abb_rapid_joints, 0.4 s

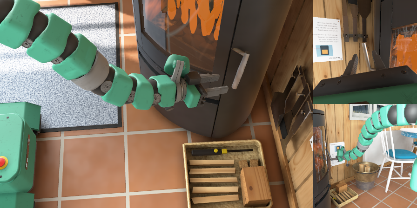R joints -16 33 15 12 137 15 -165, 902 10 528, 92 25 -31, -32 92 -20, 42. Torso joints 133. Camera 710 -600 1532, 1 49 -87, 100 -7 -2
MoveAbsJ [-16.2,32.6,14.8,11.7,137.3,14.6,-164.9], vmax, fine, tool0;
g_MoveTo 41.8;
Set_torso [133.3];

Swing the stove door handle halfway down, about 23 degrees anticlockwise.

MoveAbsJ [-19.8,29.7,20.5,15.8,133.3,16.8,-172.8], vmax, fine, tool0;
